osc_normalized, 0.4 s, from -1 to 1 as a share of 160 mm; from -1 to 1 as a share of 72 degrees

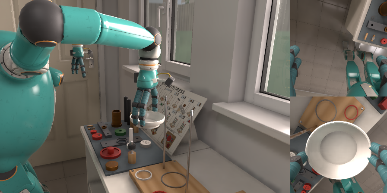R 313 -504 265, -1 0 -100, -86 -51 1, 104, tips 0 -62 146, 12 59 147, -12 59 147. L 357 234 287, 0 -1 -100, 0 -100 1, 126, tips 0 75 145, 12 -74 147, -12 -74 147. Base. Camera -101 -1084 521, 55 79 -27, 82 -57 1

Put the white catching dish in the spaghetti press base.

[0.252, -0.205, -0.044, 0.001, -0.005, 0.017, -0.42, 0.000, 0.000, 0.000, 0.000, 0.000, 0.000, 0.000, 0.000, 0.000, 0.000, 0.000, 0.000, 0.000, 0.000, 0.000, -1.00, 0.000, 0.000, 0.000, 0.000, 0.000, 0.000, 0.000, 0.000, 0.000, 0.000, 0.000, 0.000]
